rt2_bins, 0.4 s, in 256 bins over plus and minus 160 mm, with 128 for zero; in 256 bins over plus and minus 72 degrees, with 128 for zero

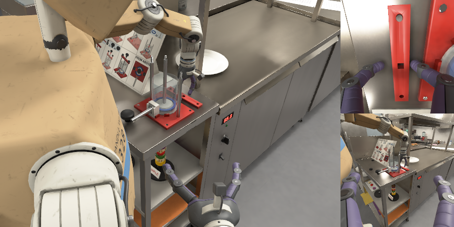R 260 -90 278, 18 98 -7, 98 -18 -3, 126, tips 0 -74 146, 0 74 147. L 437 528 16, 0 0 -100, -86 -52 0, 46, tips 0 31 146, 0 -31 146. Base. Camera 55 -499 778, 23 75 -62, 96 -27 4

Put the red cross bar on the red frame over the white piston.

0 128 128 128 128 128 128 0 128 128 128 128 128 128 128 128 128 128 128 128 204 128 126 128 128 141 128 128 128 128
